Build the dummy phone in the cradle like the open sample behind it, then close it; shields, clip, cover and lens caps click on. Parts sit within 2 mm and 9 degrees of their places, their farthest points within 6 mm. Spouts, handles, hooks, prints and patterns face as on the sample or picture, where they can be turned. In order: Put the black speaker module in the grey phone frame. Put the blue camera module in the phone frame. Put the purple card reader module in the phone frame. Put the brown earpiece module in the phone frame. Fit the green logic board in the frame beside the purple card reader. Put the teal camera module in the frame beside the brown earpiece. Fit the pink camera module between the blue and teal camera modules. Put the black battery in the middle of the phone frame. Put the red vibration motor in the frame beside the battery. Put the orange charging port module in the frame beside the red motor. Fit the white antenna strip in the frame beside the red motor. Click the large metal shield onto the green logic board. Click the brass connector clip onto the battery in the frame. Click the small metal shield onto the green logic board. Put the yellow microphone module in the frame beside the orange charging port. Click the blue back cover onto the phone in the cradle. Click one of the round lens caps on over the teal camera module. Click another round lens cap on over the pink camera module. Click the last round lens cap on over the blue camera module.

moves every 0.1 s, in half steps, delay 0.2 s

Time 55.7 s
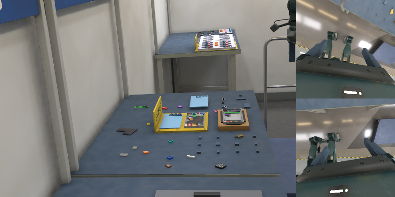C516 R631586627500600501498499600110e701519650 L615580539500600500497500600110e621536464

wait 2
B501497501
B502494501
B503491501
B504489502
B505486503
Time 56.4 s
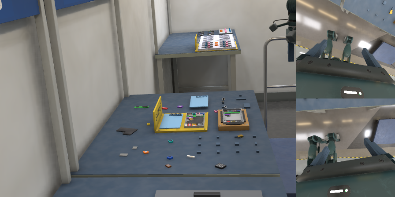C516 R630586629500600501497499600110e700519652 L614580541500600500497500600110e620536466

B506484504
B507481504
B508479504
B509477504
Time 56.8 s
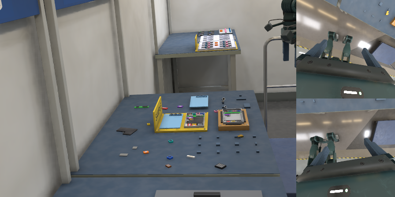C516 R626586635500600501496499600110e696519659 L611580547500600500496500600110e618536472

B509475505
B510472506
B511470506
B511469506
